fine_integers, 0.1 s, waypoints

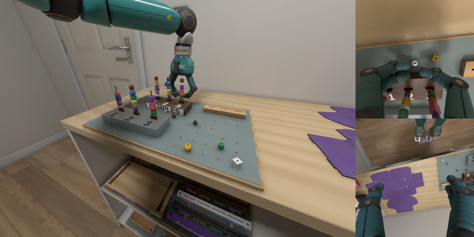R 370 -172 388, 0 0 -100, 0 100 0, 126, tips 0 -75 146, 12 74 147, -12 74 147. L 565 299 37, 0 5 -100, 0 -100 -5, 15, tips 0 17 129, 12 -15 131, -12 -16 131. Base. Head 34 29. Camera 178 51 192, 73 49 -48, 56 -83 0
37048,-17181,38762,-22,-31382,-4,12610,0,-7491,14558,1152,7366,14673,-1151,7366,14673,56514,29945,3724,-30867,-13,45,1530,0,1692,12905,1152,-1543,13060,-1152,-1554,13066,0,0,0,5929,5037

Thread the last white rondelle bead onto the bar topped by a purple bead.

37072,-17133,38757,-13,-31411,-10,12610,0,-7487,14560,1152,7360,14675,-1151,7360,14675,56598,29945,1802,-30869,-19,48,1643,0,1685,12906,1152,-1614,13066,-1151,-1520,13071,-80,-19,1,5910,4909
